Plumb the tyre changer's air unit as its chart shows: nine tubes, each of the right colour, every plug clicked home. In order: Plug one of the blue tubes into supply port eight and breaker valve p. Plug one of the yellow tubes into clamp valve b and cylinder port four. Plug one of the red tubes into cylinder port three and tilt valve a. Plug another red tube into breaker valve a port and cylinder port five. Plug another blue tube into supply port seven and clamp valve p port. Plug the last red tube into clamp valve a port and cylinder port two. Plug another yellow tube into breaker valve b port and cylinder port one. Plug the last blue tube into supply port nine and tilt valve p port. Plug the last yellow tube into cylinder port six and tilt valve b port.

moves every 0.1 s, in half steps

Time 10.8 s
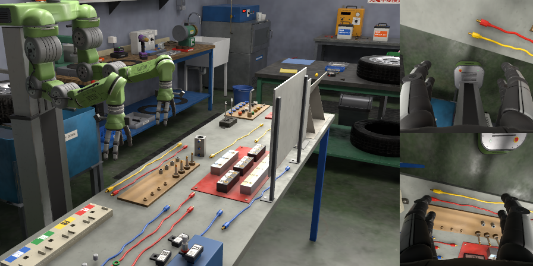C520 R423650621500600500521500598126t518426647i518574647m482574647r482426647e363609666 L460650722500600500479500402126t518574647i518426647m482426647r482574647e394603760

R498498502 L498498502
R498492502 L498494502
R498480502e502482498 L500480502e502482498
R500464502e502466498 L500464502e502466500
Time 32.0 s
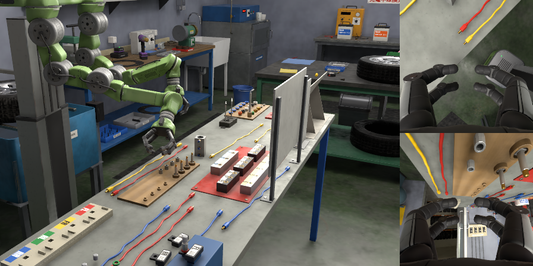C520 R460656626482563424597500476027t518478631i518521631m482521631r482479631e396596677 L472651732507597476404500471027t518521631i518478631m482478631r482522631e394610767

B539483488
B544482486
B547480485
B550479484
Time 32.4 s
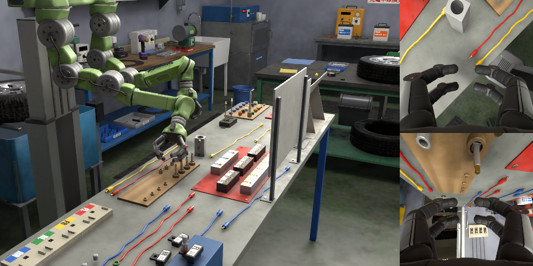C520 R472656609479563425596500472027t518478631i518521631m482521631r482479631e409596663 L489651714506597475403500475027t518521631i518478631m482478631r482522631e411610753

B552477483
B555477482
B556476482
B556476482
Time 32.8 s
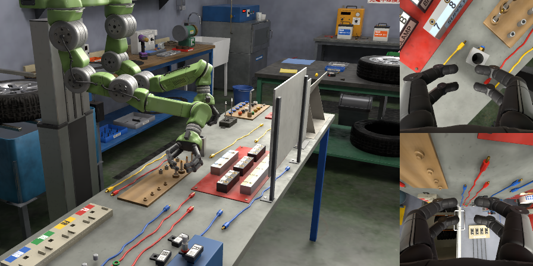C520 R486656586475563426594500467027t518478631i518521631m482521631r482479631e426596644 L508651691505597475402500480027t518521631i518478631m482478631r482522631e432610734

B556476482
B556477482
B555477483
B552478483
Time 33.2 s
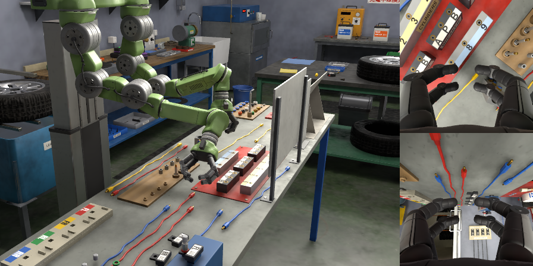C520 R497656566471563428593500463027t518478631i518521631m482521631r482479631e442596624 L524651669504597475401500485027t518521631i518478631m482478631r482522631e452610714

L498498502 B549479484
B546480485
B543481486
B539484488
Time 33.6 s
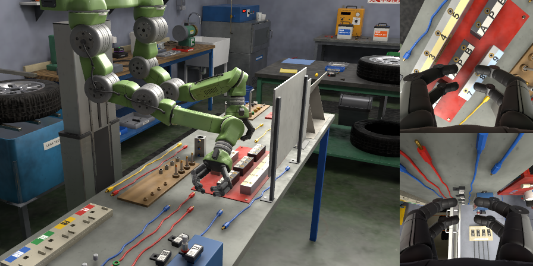C520 R508656544468563429591500458027t518478631i518521631m482521631r482479631e454596606 L540651646503597475401500490027t518521631i518478631m482478631r482522631e469610696

B534486489
B528488491
B523490493
B517493495
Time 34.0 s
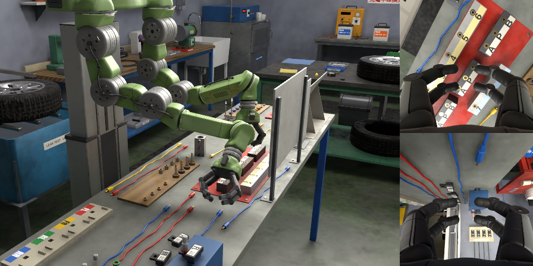C520 R514656532466563430590500456027t518478631i518521631m482521631r482479631e461596595 L548651633502597475400500492027t518521631i518478631m482478631r482522631e479610684

B511496496
B505498498
hold
hold
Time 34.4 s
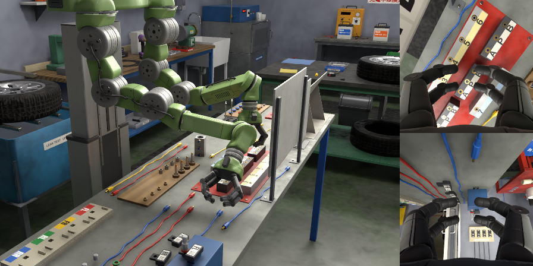C520 R514656530466563430590500456027t518478631i518521631m482521631r482479631e463596592 L549651631502597475400500493027t518521631i518478631m482478631r482522631e481610681

hold
hold
hold
hold
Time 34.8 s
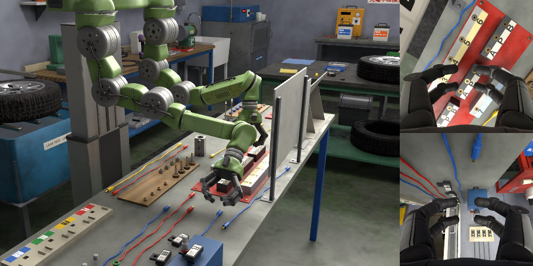C520 R514656530466563430590500456027t518478631i518521631m482521631r482479631e463596592 L549651631502597475400500493027t518521631i518478631m482478631r482522631e481610681

hold
hold
R522532513
R542562522498500502500
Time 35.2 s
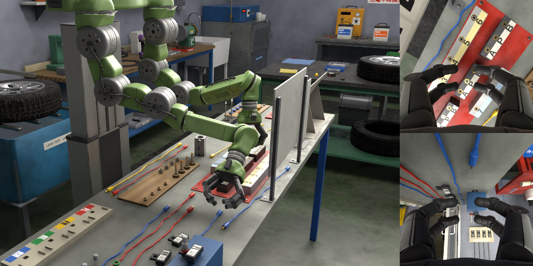C520 R517661532465562430590500455027t518478631i518521631m482521631r482479631e466596592 L549651631502597475400500493027t518521631i518478631m482478631r482522631e481610681

R533548518
hold
R500502502
hold
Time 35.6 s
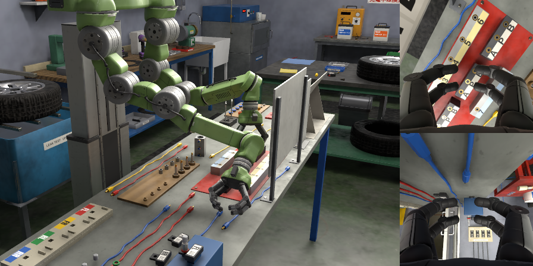C520 R521665533465561429590500455027t518478631i518521631m482521631r482479631e473595592 L550651631502597475400500493027t518521631i518478631m482478631r482522631e481610681

hold
hold
R500498500
hold
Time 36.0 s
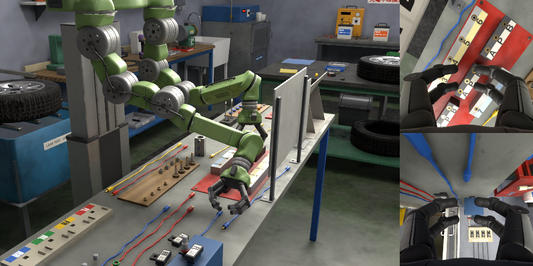C520 R520665533465562429590500456027t518478631i518521631m482521631r482479631e473595592 L549651631502597475400500493027t518521631i518478631m482478631r482522631e481610681

R502498500
hold
hold
hold
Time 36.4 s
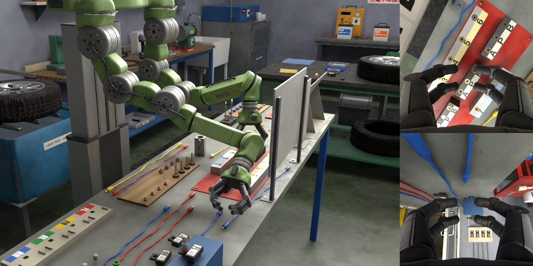C520 R521665533465562430590500456027t518478631i518521631m482521631r482479631e473594592 L549651631502597475400500493027t518521631i518478631m482478631r482522631e481610681

R498520500500492500500e493518503
R498542500500486500500
R498548500500488500500
R500540500
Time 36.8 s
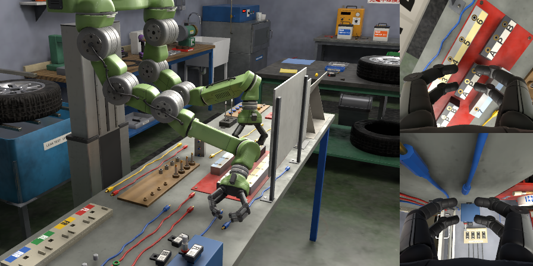C520 R521673533470562427592500462027t518478631i518521631m482521631r482479631e472599592 L549651631502597475400500493027t518521631i518478631m482478631r482522631e481611681

R498528500
R498514502
R498504502
hold
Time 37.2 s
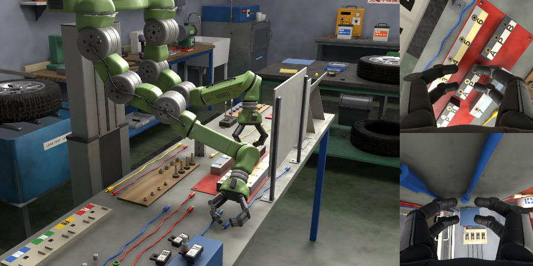C520 R521676533470562427593500462027t518478631i518521631m482521631r482479631e474599592 L549651631502597475400500493027t518521631i518478631m482478631r482522631e481611681

hold
hold
hold
R496498499
R494498501
